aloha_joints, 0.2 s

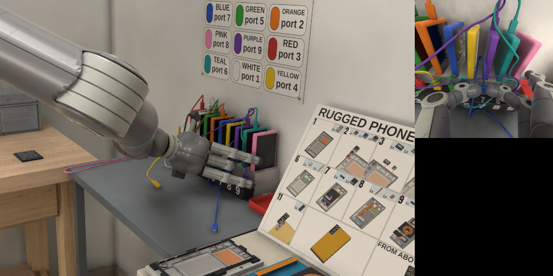R joints 75 109 60 105 4 -68 26, 715 -227 64, 85 -35 -39, -34 -94 10, 7, tips 0 -17 159, 30 95 176, 0 14 160, -30 95 176. Torso joints 914. Base. Camera -263 -810 473, 80 53 -29, 56 -83 4
[1.302, 1.896, 1.039, 1.832, 0.077, -1.191, 0.446, 0.05, 0.000, -0.017, 0.159, 0.030, 0.095, 0.176, 0.000, 0.014, 0.160, -0.030, 0.095, 0.176, 0.914, 0.000, 0.000, 0.000]

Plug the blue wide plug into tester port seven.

[1.296, 1.902, 1.034, 1.817, 0.071, -1.182, 0.451, 0.00, 0.000, 0.000, 0.148, 0.030, 0.094, 0.177, 0.000, -0.012, 0.143, -0.030, 0.095, 0.176, 0.913, 0.000, 0.000, 0.000]
